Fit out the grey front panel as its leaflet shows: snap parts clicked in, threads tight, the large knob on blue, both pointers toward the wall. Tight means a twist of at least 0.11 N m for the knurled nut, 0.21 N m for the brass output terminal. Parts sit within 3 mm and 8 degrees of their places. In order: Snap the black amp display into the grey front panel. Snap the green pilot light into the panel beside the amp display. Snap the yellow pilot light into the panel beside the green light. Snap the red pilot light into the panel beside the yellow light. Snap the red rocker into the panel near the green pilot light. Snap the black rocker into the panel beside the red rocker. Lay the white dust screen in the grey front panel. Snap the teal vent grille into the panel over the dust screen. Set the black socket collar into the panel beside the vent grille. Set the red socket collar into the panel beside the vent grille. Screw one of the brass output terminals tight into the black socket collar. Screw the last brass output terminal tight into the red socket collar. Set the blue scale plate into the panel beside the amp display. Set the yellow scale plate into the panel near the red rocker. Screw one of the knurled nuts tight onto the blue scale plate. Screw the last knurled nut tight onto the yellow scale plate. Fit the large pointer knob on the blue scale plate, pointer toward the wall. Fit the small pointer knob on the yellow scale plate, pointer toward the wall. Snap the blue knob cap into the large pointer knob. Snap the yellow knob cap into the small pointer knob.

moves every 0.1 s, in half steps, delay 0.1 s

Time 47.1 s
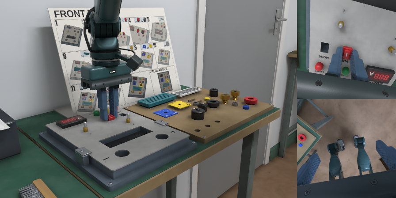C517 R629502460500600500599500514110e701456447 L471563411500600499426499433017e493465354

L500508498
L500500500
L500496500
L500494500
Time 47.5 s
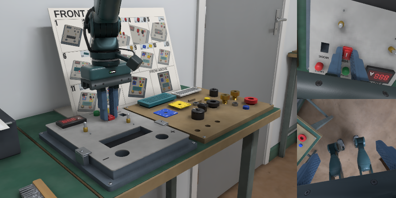C517 R628503460500600500599500514110e701456446 L471563411500600499426500433017e494464354

hold
hold
L500494500500498500510
L500494500500498500509
hold
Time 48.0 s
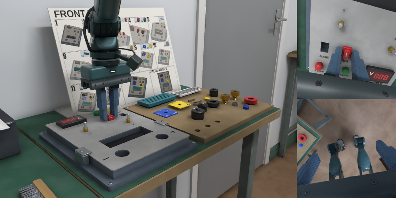C517 R628502460500600500599500514110e701456447 L471562411500600499426499433026e494463354

hold
hold
hold
L504478500500504500511
L510456503500508500500
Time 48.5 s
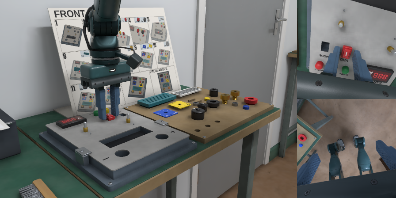C517 R628502460501600500599500514110e701456447 L472560411501600499425500433029e494462354

L525448510500516500500e514460497
L541456515500526500500
L550468518500532500500
L554478520500534500500
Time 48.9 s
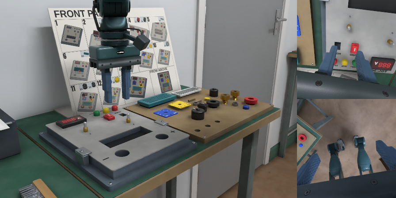C517 R628502460500600500599500514110e701456447 L479550414500600499415500448037e497455353

L554486520500534500500
L554490520500534500500
L554494522500534498500
L554498522500534498500e497504514
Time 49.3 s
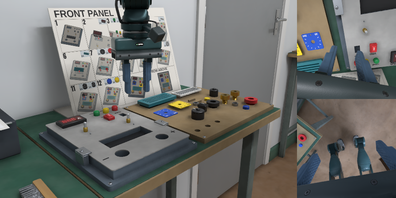C517 R628502460500600500599500514110e701456447 L491548418500600500404500472037e497454354

L554500520500534500500
L554502520500534500500
L554504522500536500500
L554506522500536500500
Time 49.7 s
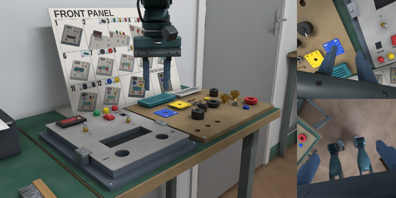C517 R628502460500600500599500514110e701456447 L503548423500600499400500498037e496457358

L554508522500534500500
L554508522500534498500
L554510522500534498500e501498540
L554512522500534500500
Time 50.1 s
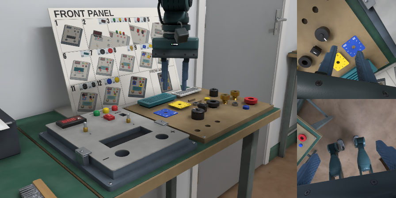C517 R628502460501600500599499514110e701456447 L515550428500600499403500525037e495458365

L554514522500534500500
L554518520500534498500
L552522520502534498500
L548524518502530500500
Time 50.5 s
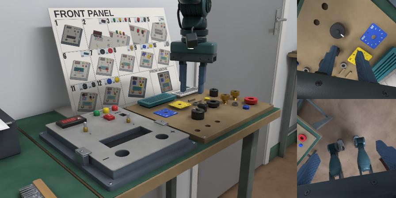C517 R628502460501600500599499514110e701456447 L527554432500600499413500549037e498456378

L535526513500522500500
L523524508500514498500
L510514505502506498500
L502504502
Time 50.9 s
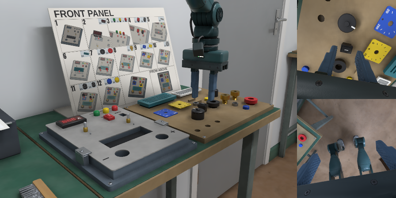C517 R628502460501600500599500514110e701456447 L532559434500600499419501559037e501456386

hold
L498500500500500500500
hold
L500502500
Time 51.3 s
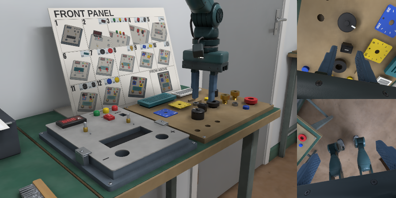C517 R628502460500600500599500514110e701456447 L532559434500600500419501559037e500456385

L500510500
L500518500500498500500
L500520500
L500518500
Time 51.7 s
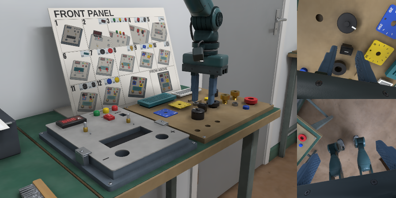C517 R628502460500600500599500514110e701456447 L532562434500600499419501558037e501457387

L500512500
L500506500
hold
hold
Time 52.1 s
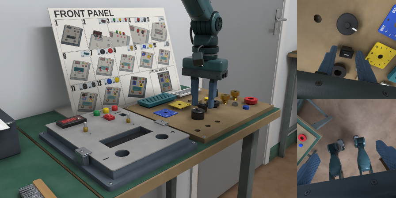C517 R628502460500600500599500514110e701456447 L532564434500600499419501558037e501458388

L500500500500500500463
hold
hold
hold
hold
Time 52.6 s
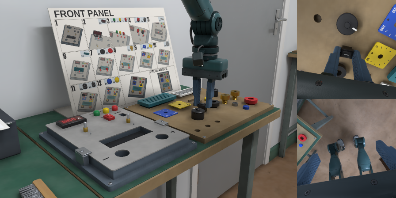C517 R628502460500600500599500514110e701456447 L532564434500600499419501558024e501458388

hold
L490486497500502500500
L473472492
L449468484500506500500
L426474476500508502500
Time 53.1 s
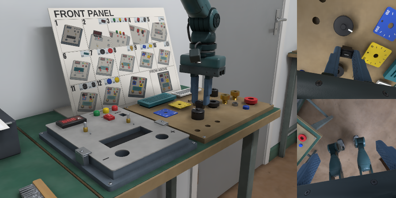C517 R628502460500600500599500514110e701456447 L528560433500600500420501560024e498458380

L414480472500508502500
L410486473498510500500e482528423
L410492471498510500500e489526433
L410494471498510502500e494518442
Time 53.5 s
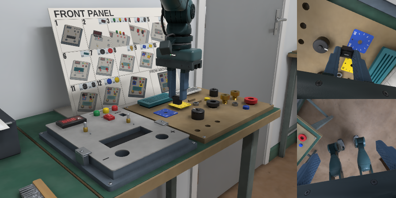C517 R628503460500600500599500514110e701456447 L510556427501600500424501565024e493465362

L410496471500510502500e501498462
L410500471500510502500e506482475
L412502473498510502500e505486484
L422506476498508500500
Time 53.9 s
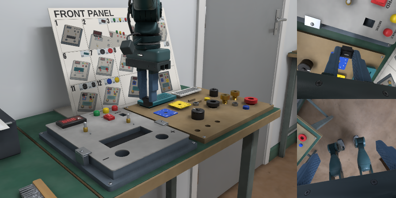C517 R628503460500600500599500514110e701456447 L490555421501600500430501571024e494463355

L442510482500506500500
L465512489
L484506495500502502500
L494502498
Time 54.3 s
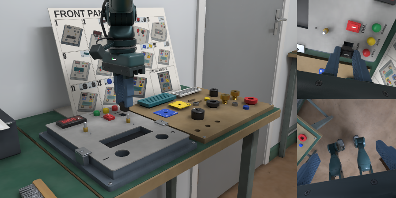C517 R628502460500600500599500514110e701456447 L479557418501600499433501574024e493465354

hold
hold
L502506500
L502512500
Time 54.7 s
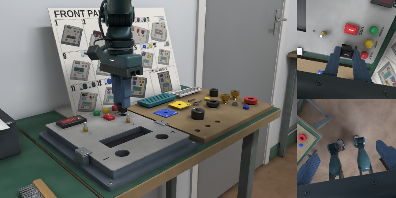C517 R628502460500600500599500514110e701456447 L479558418500600499433501574024e493465354

L500516500
L498516500
L500512500
L500506500
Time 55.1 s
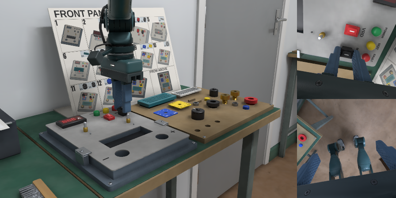C517 R628502460500600500599500514110e701456447 L479561418500600499433501574024e493468355

hold
hold
L500504500
L500510500
L500514500
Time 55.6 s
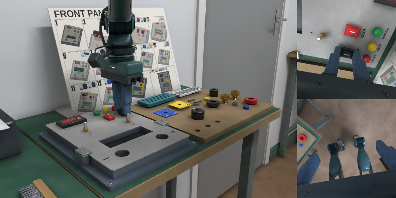C517 R628502460500600500599500514110e701456447 L479562418500600499433501574024e492469355

L500514500
L500520500
L500524500
L500524500
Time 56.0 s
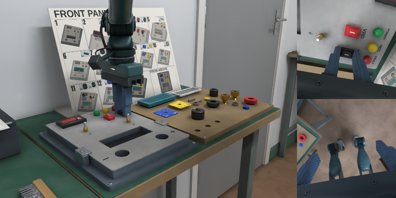C517 R629502460500600500599500514110e701456447 L479563418500600499433500574024e492470355

hold
L500514498
L500506498
L500500500
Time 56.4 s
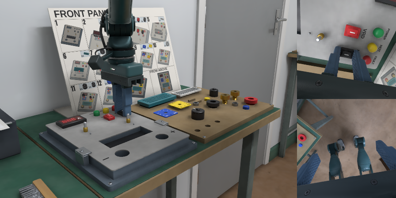C517 R629503460500600500599500514110e701456447 L479563418500600499433501574024e492469355

L500494500
L500492500
hold
hold
L500492500500500500510
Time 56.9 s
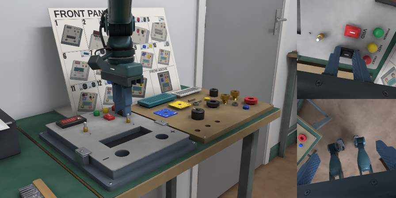C517 R628502460501600500599499514110e701456447 L479563418500600499433501574024e492469355

L500492500500500500509
hold
hold
hold
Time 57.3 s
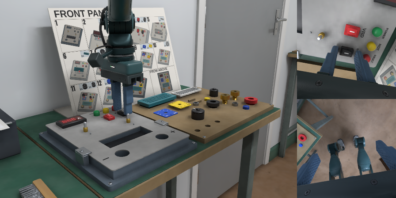C517 R628502460500600500599500514110e701456447 L479562418500600499433501574033e492468355

hold
hold
Le498512496
Le497522486
L498500498e497526484
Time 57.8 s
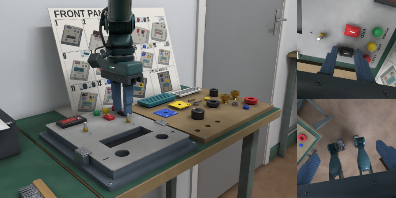C517 R628502460500600500599500514110e701456447 L479562418500600499433501574033e492471353

Le497526488
Le497526490
hold
Le499516492
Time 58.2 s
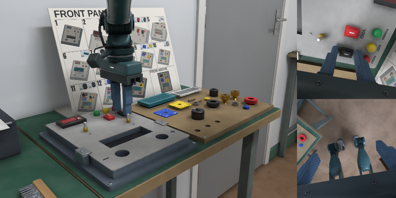C517 R628502460500600500599500514110e701456447 L479562418500600500433501574033e492475351

L500502498
Le500514494
hold
Le499512492
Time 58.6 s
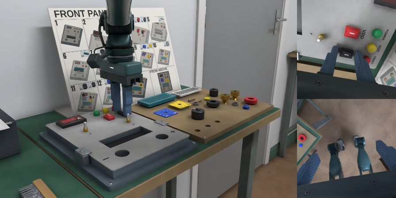C517 R628503460500600500599500514110e701456447 L479562418500600500433501574033e492478349

hold
L502494502500500500519e498512496
L504480502
L511466515
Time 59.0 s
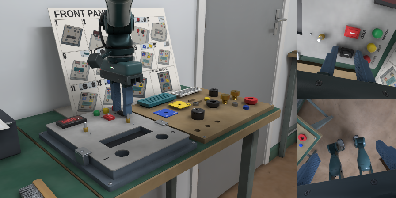C517 R628502460500600500599500514110e701456447 L479561418500600499433501574039e492480348

L531464536
L549470558
L555480570
L560490574
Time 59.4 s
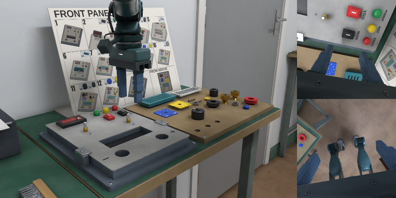C517 R628502460500600500599500514110e701456447 L487554427500600499433501574052e491486355

L562496576
L564500575
L562502578
L562504578
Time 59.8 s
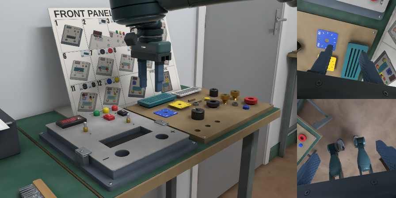C517 R628502460501600500599500514110e701456447 L501553444500600499433501574052e493498372

L562508576
L562512574
L562514576
L560518574
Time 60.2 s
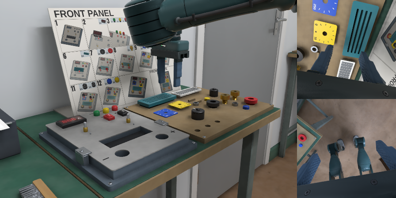C517 R628502460501600500599499514110e701456447 L515555461500600499433501574052e500506390

L555522568
L547524559
L533524542
L518522523
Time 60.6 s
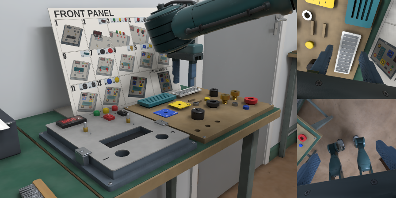C517 R628502460500600500599500514110e701456447 L526560475500600499433501574052e509510403

L507512510e505498508
hold
hold
hold
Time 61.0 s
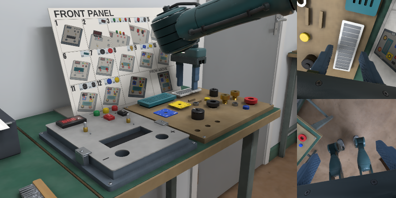C517 R628502460500600500599500514110e701456447 L528562477500600499433500574052e509510404

L500514500
L500524500
L500518500
L500508500
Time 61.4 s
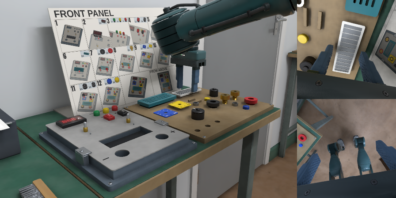C517 R628502460500600500599500514110e701456447 L528565477500600499433501574052e510511404

hold
hold
L500500500500500500460
L500500500500500500460
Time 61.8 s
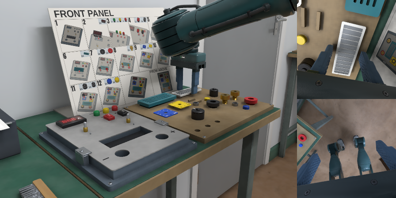C517 R628502460500600500599500514110e701456447 L528565477500600499433500574050e510511404

L500500500500500500460
L500500500500500500460
hold
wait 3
L493482484
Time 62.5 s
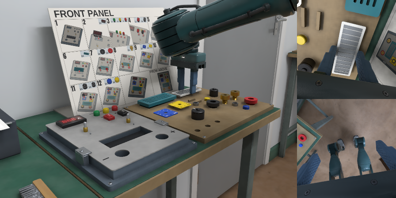C517 R628502460500600500599500514110e701456447 L528565477500600499433500574039e510511404

L483466465
L471462438
L462468417
L455474405
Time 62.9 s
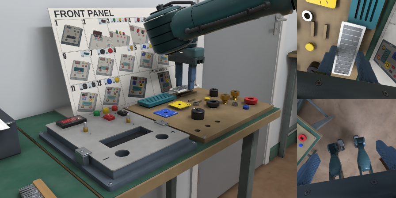C517 R628502460500600500599500514110e701456447 L523559467500600500433500574039e501508392

L455480403
L455484403
L453486403
L453490403
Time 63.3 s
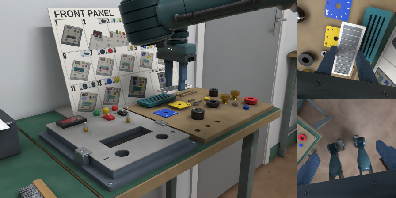C517 R628502460500600500599500514110e701456447 L513555446500600500433500574039e492498370

L454492401
L454494401
L455496403
L453498403e520412416
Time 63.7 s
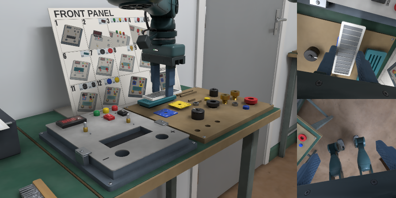C517 R628502460500600500599500514110e701456447 L502553424500600500433500574039e492479349

L453500403e526424426
L455504403
L455510403
L455518409
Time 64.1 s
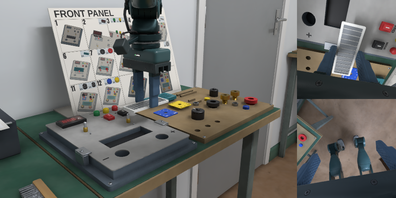C517 R628502460500600500599500514110e701456447 L492554402500600500433501574039e498464334

L460524419
L472530442
L483530467
L493520486
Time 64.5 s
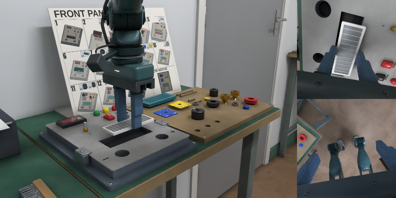C517 R628502460500600500599500514110e701456447 L484559387501600500433501574039e502459329

hold
L500500500
hold
hold
L500504500
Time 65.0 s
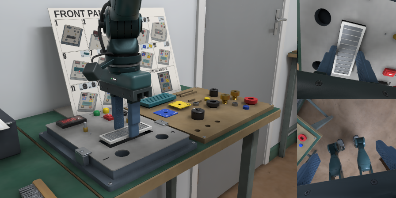C517 R628502460500600500599500514110e701456447 L484561386500600499433501574039e501460329

L500508500
L500510500
L500510500
hold
